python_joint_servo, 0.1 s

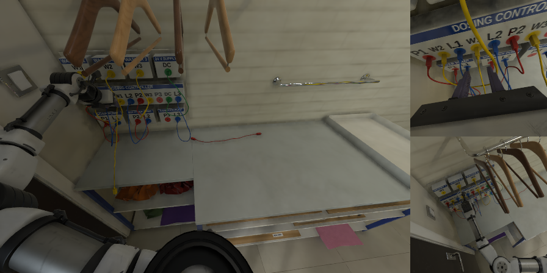R joints -75 103 82 73 -99 -56 -2, 874 365 289, 70 2 -71, 3 -100 0, 38. Torso joints 569. Base. Camera 253 -9 608, 74 -8 -67, -11 -99 0
arm.servo_j([-1.306, 1.796, 1.438, 1.281, -1.724, -0.983, -0.040])
arm.gripper.move(0.038)
torso.move(0.569)
base.move(0.000, 0.000, 0.000)

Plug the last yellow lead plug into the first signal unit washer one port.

arm.servo_j([-1.433, 1.891, 1.482, 1.481, -1.666, -1.007, -0.334])
